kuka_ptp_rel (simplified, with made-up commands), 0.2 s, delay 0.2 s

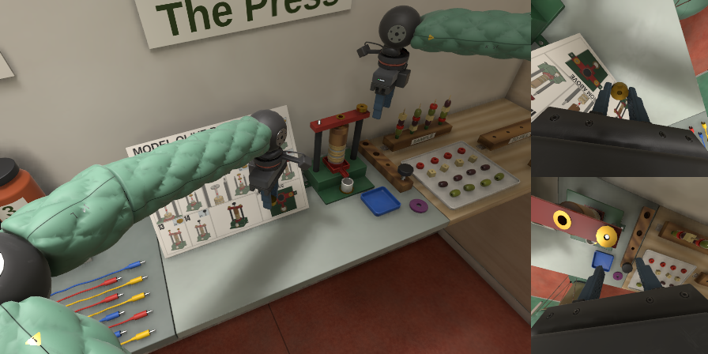R joints 125 41 -115 90 -65 89 12, 831 -251 244, 0 0 -100, 52 -85 0, 56. L joints 122 34 -119 104 114 -76 102, 759 110 123, -1 0 -100, -67 74 0, 29. Torso joints 563. Base. Camera 238 300 725, 69 -24 -69, -38 -92 -6

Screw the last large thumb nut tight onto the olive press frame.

R: PTP_REL {A1 -1.59, A2 2.47, A3 2.08, A4 2.69, A5 -1.85, A6 0.66, A7 -23.62}
L: PTP_REL {A1 0.95, A2 -5.12, A3 0.13, A4 -6.55, A5 3.99, A6 -1.47, A7 10.48}
L: GRIP(18.9)
